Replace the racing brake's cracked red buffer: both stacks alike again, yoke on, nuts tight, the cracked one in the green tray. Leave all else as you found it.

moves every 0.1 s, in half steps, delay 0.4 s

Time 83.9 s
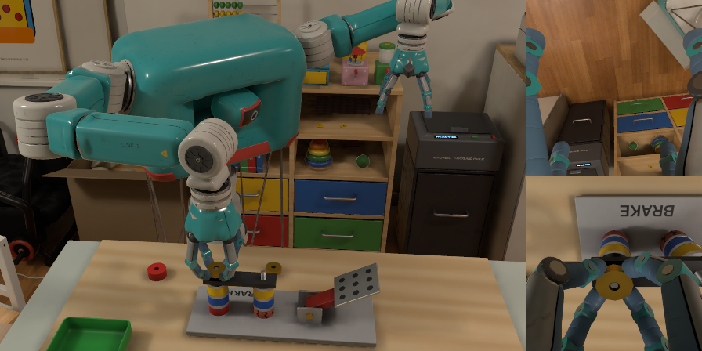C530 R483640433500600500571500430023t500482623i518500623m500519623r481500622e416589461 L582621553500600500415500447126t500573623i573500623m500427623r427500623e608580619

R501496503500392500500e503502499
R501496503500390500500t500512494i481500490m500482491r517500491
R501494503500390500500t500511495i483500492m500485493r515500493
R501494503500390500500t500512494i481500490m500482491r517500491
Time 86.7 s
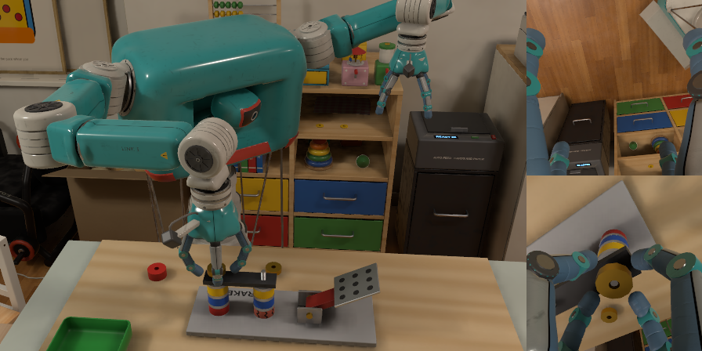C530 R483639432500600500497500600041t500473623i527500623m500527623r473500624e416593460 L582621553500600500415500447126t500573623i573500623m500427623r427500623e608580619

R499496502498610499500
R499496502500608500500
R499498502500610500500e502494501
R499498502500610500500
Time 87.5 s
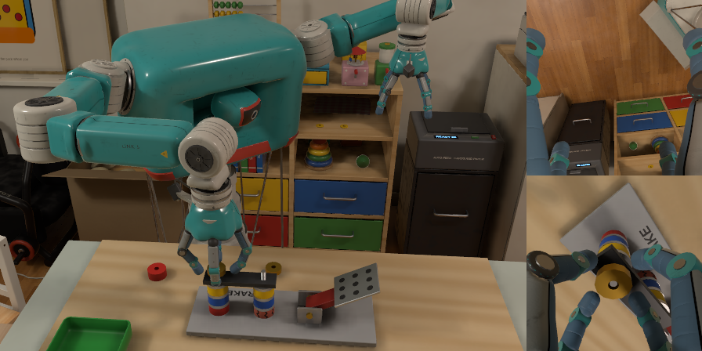C530 R484639432500600500600500493041t500473623i527500623m500527623r473500624e416590460 L582621553500600500415500447126t500573623i573500623m500427623r427500623e608580619

R500496500498608499500e499492502
R498498499498608499500
R499498502500610500500
R499496502500610500500e501488503
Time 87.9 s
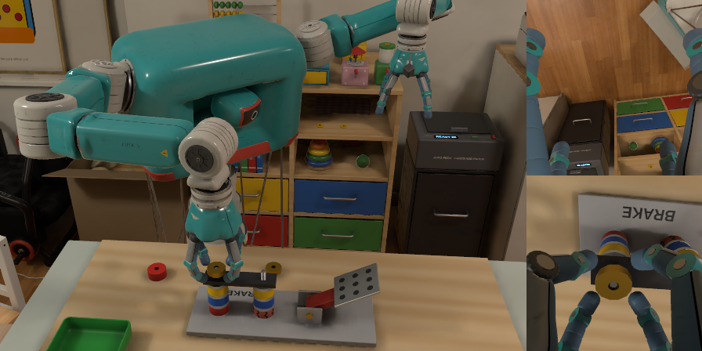C530 R484639433500600500562500421041t500473623i527500623m500527623r473500624e416589461 L582621553500600500415500447126t500573623i573500623m500427623r427500623e608580619

R499496502500610500500
R499496502500610500500t500505500i495500500m500495500r506500500
R497498501500610500500
R499498502500608500500t500505500i495500500m500495500r506500500e501488503
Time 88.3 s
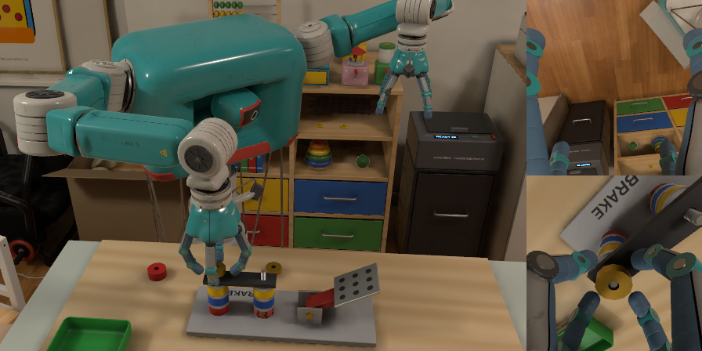C530 R483639432500600500484500401041t500473623i527500623m500527623r473500624e416588461 L582621553500600500415500447126t500573623i573500623m500427623r427500623e608580619

R499496502500610500500t500505500i494500500m500495500r506500500
R499496502500594500500t500505500i494500500m500495500r506500500
R499498502499550502500t500505500i494500500m500495500r506500499
Rt500502499i496500498m500496498r505500497
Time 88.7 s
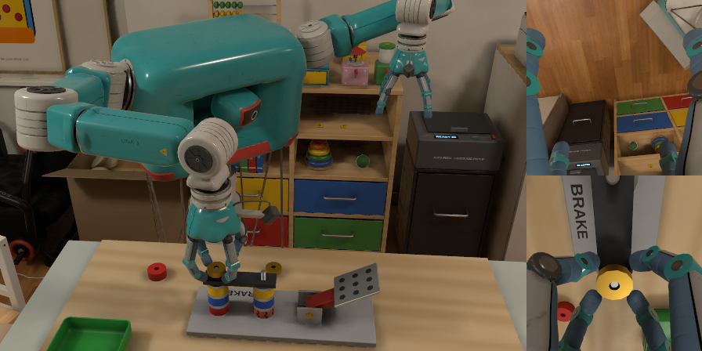C530 R483639432500600500416500446035t500476623i524500623m500524623r476500624e416586461 L582621553500600500415500447126t500573623i573500623m500427623r427500623e608580619

R499498502t500508496i487500493m500487494r514500493
Rt500513493i479500488m500479489r521500488
R499496502498484499500t500515492i477500487m500477488r524500487
R499496502499440497500
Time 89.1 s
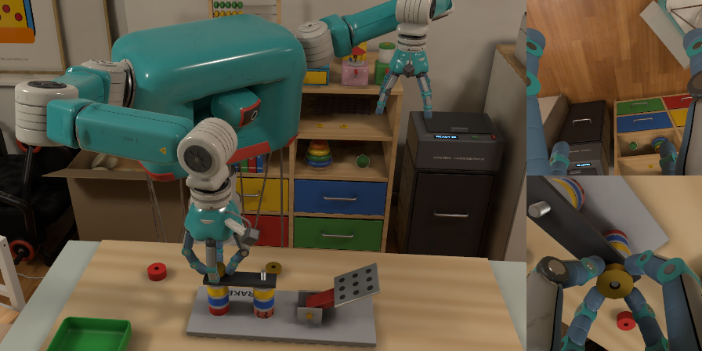C530 R483639432500600500400500506027t500480624i520500624m500521624r480500624e417584462 L582621553500600500415500447126t500573623i573500623m500427623r427500623e608580619

R499496502501404498500m500479488
R500494500500392500500r522500488
R500494500500390500500e503502499
R499496502500392500500
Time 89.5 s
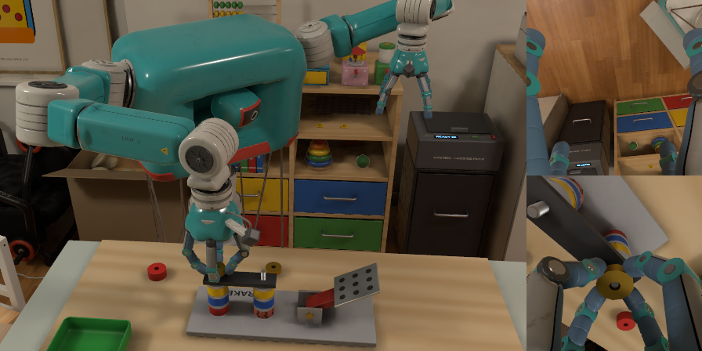C530 R483640433500600500400500502023t500482622i519500623m500519623r482500623e417585462 L582621553500600500415500447126t500573623i573500623m500427623r427500623e608580619

R499496502500392500500
R500494500500390500500
R500494500500390500500e497504501
R501496503500390500500
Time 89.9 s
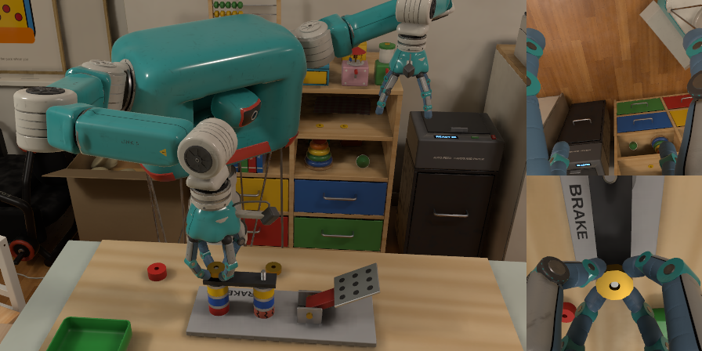C530 R483639432500600500427500431023t500482622i519500623m500518622r482500623e416586461 L582621553500600500415500447126t500573623i573500623m500427623r427500623e608580619

R501496503500390500500
R501494503501390498500
R501494503501390498500e500500500
R501496503500390500500
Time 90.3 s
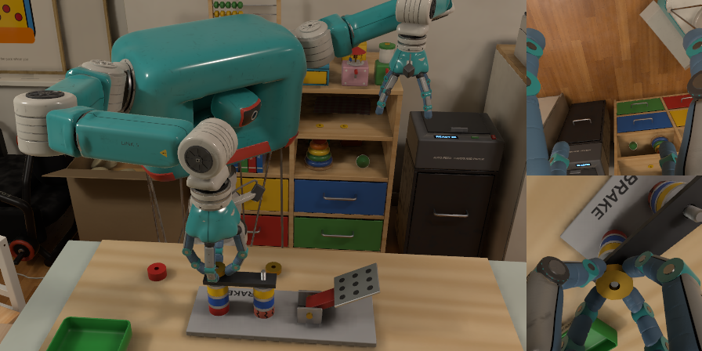C530 R483639432500600500501500400023t500482622i519500623m500518622r482500623e416588461 L582621553500600500415500447126t500573623i573500623m500427623r427500623e608580619

R501494503500390500500
R501494503500390500500
R501496503500390500500e503502499
R501496503500390500500
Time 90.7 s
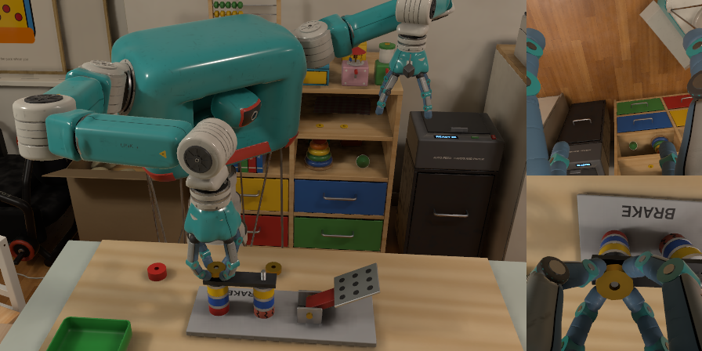C530 R483639432500600500575500434023t500482622i519500623m500518622r482500623e416589461 L582621553500600500415500447126t500573623i573500623m500427623r427500623e608580619

R501494503500390500500
R501496503500390500500
R499496502500390500500e500502500
R499494502500390500500
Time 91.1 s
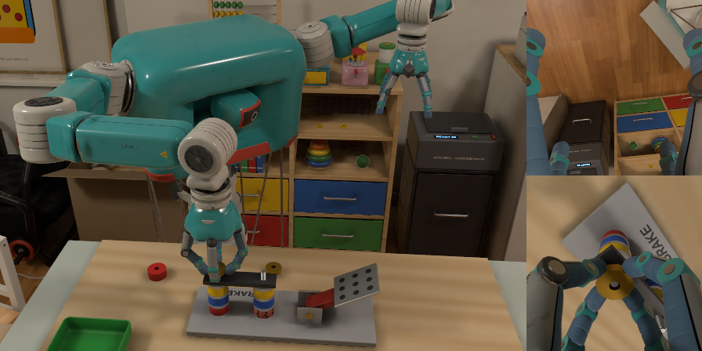C530 R483639432500600500599500511023t500482622i519500623m500518622r482500623e416590460 L582621553500600500415500447126t500573623i573500623m500427623r427500623e608580619

R499494502500392500500
R499496502500390500500
R499496502500390500500e501498498
R499494502500392500500
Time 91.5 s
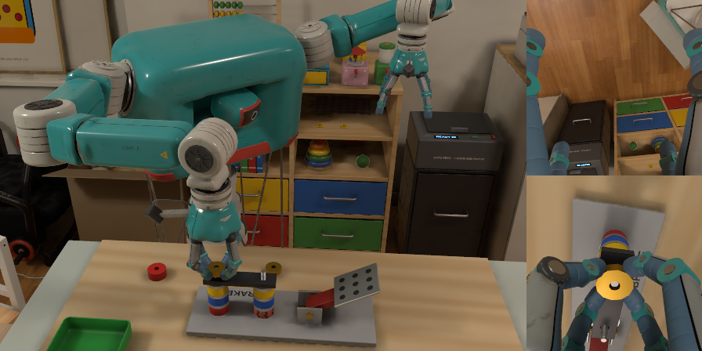C530 R483639432500600500559500581023t500482622i519500623m500518622r482500623e416592460 L582621553500600500415500447126t500573623i573500623m500427623r427500623e608580619

R499494502500390500500t500509496i486500494m500487494r514500494
R499496502500390500500t500502499i498500499m500498499r503500499
R499496502500408500500t500499500i501500500m500501500r499500500
R499496502500450500500t500497500i502500500m500502500r498500500
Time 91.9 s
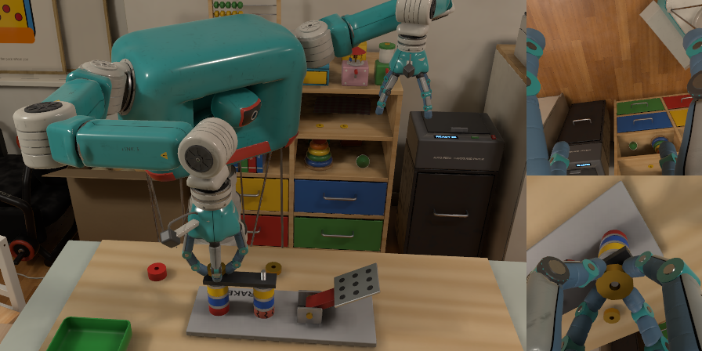C530 R483639432500600500480500598023t500482622i519500623m500518622r482500623e416592460 L582621553500600500415500447126t500573623i573500623m500427623r427500623e608580619

Rt500496500i503500500m500503500r497500500
Rt500494500i506500500m500506500r493500500
Rt500495500
Rt500496500
